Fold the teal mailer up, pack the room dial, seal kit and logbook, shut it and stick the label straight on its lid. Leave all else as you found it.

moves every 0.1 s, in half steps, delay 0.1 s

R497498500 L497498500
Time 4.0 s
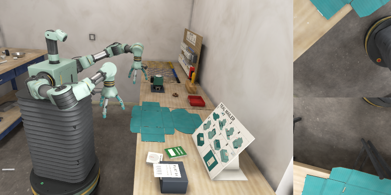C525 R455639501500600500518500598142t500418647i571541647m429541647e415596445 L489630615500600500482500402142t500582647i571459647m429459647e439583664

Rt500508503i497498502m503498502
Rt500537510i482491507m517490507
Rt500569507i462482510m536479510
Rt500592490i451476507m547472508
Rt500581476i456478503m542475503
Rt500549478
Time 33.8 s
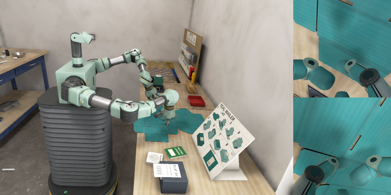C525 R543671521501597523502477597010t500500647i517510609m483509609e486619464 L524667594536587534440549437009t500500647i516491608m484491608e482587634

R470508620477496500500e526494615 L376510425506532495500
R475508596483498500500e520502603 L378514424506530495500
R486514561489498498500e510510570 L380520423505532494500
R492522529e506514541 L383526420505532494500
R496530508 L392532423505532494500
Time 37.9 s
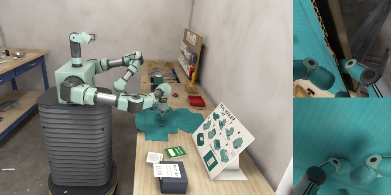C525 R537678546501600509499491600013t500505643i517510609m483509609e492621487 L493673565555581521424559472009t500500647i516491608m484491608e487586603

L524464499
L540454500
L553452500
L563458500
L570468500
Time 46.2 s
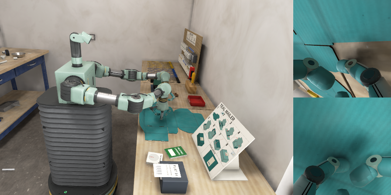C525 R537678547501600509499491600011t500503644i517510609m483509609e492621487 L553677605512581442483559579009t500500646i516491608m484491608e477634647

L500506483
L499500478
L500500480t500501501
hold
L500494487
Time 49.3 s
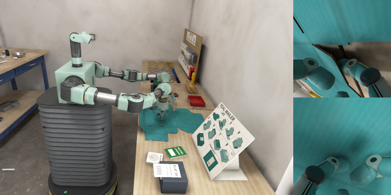C525 R537678547501600509499491600011t500503644i517510609m483509609e492621487 L554675598513581443483559579009t500501647i516491608m484491608e478635645

L500448450e515488476
L500456437e517490470
Rt500462513 L500470430t500497499
L501486424
L500502427t500497498
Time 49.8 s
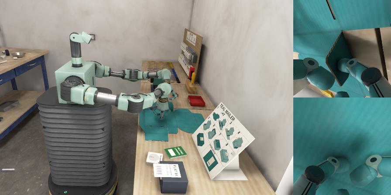C525 R537678547501600509499491600011t500503644i517510609m483509609e492621487 L554666587513581443483559579010t500502647i516491608m484491608e481632641

L501516432
L501524444
Rt500461514 L499506488
L500486540
L500486587t500500501
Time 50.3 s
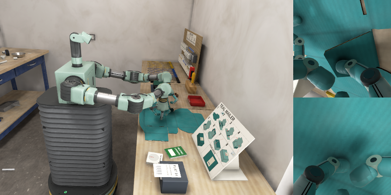C525 R537678547501600509499491600012t500503643i517510609m483509609e492621487 L554668575512581443483559579010t500499645i516491608m484491608e483634634

L498500607
L482508609t500501501
L462502603
Rt500461514 L447500600
L439504596t500501500
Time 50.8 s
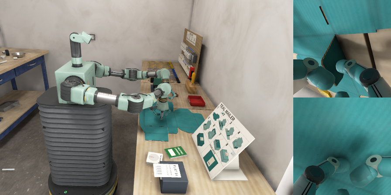C525 R537678547501600509499491600011t500503644i517510609m483509609e492621487 L551667596513581443483559579009t500499646i516491608m484491608e477632647

L438512594
L438520591
L438526587
L438532581
Rt500461513 L445532566e440524547
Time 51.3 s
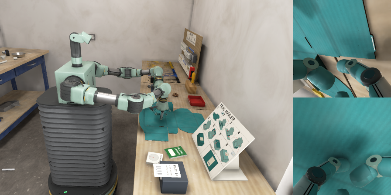C525 R537677547501600509499491600012t500503645i517510609m483509609e492621487 L538669616513581443483559579009t500500646i516491608m484491608e464635665

L457532550e452522533
Rt500462512 L474532525
Rt500463512 L488534507
L497524492
L500514487
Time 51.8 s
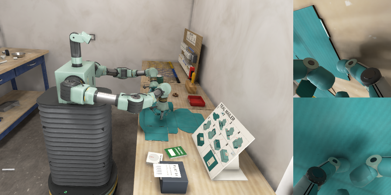C525 R537677547501600509499491600012t500503644i517510609m483509609e492621487 L530677626513581443483559579009t500500646i516491608m484491608e454639672

Rt500464513 L501504482
L502502479
Rt500465513 L500500477
L500500480
L500496480t500500501
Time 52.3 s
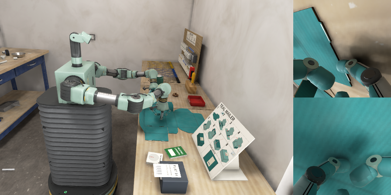C525 R537678547501600509499491600012t500504644i517510609m483509609e492621487 L529678623513581443483559579009t500500646i516491608m484491608e454641671

L500490480
Rt500466513 L500480480t500498500
L499470478t500495498
L500456473
L498446464
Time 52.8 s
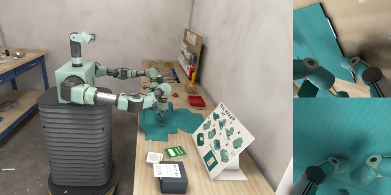C525 R537678547501600509499491600012t500503643i517510609m483509609e492621487 L530675622513581443483558580014t500508651i516491608m484491608e455640671

L499444448t500489495
L499446438t500487494
L500456463
Rt500468512 L502474499t500488494
L503520550
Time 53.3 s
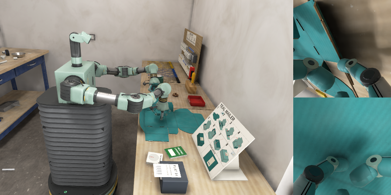C525 R537677546501600508499492600011t500502644i517510609m483509609e492621487 L529664616513581443483558580010t500499646i516491608m484491608e458635670

Rt500468512 L501562582t500502500
L500588567t500505502
L501584534t500506503
L502556499
L502530479
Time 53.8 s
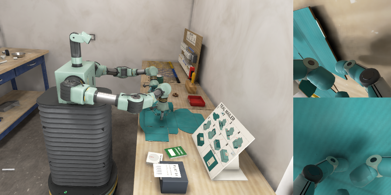C525 R537678546501600508499492600010t500501644i517510609m483509609e492621487 L529674627512581442483559579010t500498646i516491608m484491608e454638672

Rt500470513 L500510470
Rt500471513 L500502467
L501500474
L501500484
Rt500469513
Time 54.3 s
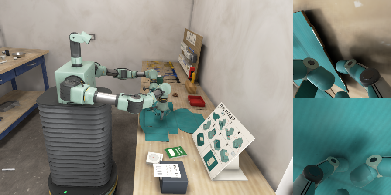C525 R537678546501600508499492600011t500502644i517510609m483509609e492621487 L529678622513581443483559579009t500499646i516491608m484491608e455641671

hold
hold
L500480480t500502501
L499460466500498500500
L499436456t500501500
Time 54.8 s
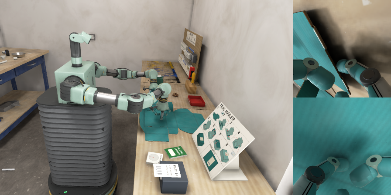C525 R537677546501600508499492600011t500502645i517510609m483509609e492620487 L529677620513581443483559579009t500500647i516491608m484491608e455641671

L500422457
L501418452t500498499
L501420442
L500430427
L502440416
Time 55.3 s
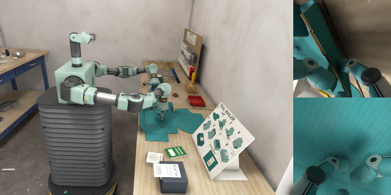C525 R537677546501600508499492600011t500502645i517510609m483509609e492620487 L529661610513581443482559579010t500501647i516491608m484491608e459635669

Rt500468511 L502456406t500498499
L503468400t500498499
L502484396
Rt500469512 L502498393t500498499i501501500
Rt500470512 L502512393
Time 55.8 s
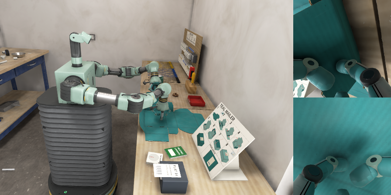C525 R537678546501600508499492600010t500501644i517510609m483509609e492621487 L529653590513581443482559579010t500499646i516490608m484491608e468633661

L502516406e533526440
Rt500471513 L500498460t500501501
L499472526
Rt500471513 L500460587t500502501
R495536496 L501468622t500502501
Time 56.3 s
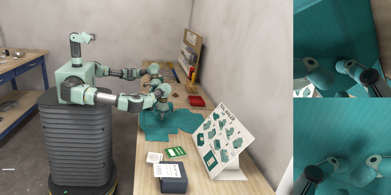C525 R537678546501600508499492600011t500503644i517510609m483509609e492621487 L529652581513581443482559579010t500499646i517491608m484491608e473635653

R495514496t500469513 L500486637
R493488490 L500494637
R477470460507500502500 L498468601
R458456421517500502500t500472509 L498438551503502500500
R435450396524500502500 L504434475517506502500
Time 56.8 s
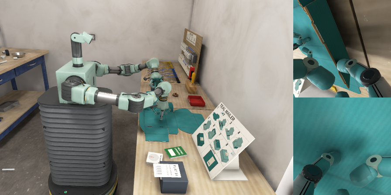C525 R536674544500600509499491600021t500483654i517510609m483509609e492619485 L530648607513581442482559579009t500500647i517491608m484491608e464629667

R418444394526500501500t500503499 L510460417532512503500t500499500
R405446404524500499500t500518495 L516500385541514504500
R400452413523500500500t500521494 L520534383542514503500
R396458418521500502500t500517494 L520560390538514504500
R393462420522500503500t500513494 L516574395535512504500
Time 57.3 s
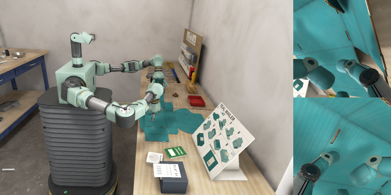C525 R518664524501596527499473596016t500490652i517510609m483509609e481621453 L533645590506592461488539591009t500500647i517491608m484491608e475617655

R388470421524500502500 L516582401532512503500
R389482426528498501500 L512584403530510503500
R406514438534498502500 L512586406528510501500
R432544456538500501500 L513584410526510501500
R474562482533500500500 L511574422523508500500
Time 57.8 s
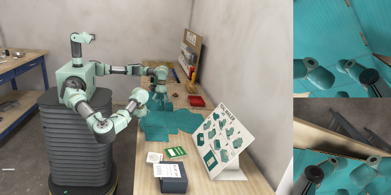C525 R497661509500589546499454589010t500500647i517510609m483509609e461627429 L536663570501599483495517598009t500500647i517491608m484491608e486617632

R507562502523500500500 L509560438518506501500
R517542512 L504548462
R511522512506500501500 L501540484
L498534497
R500498503 L497532502
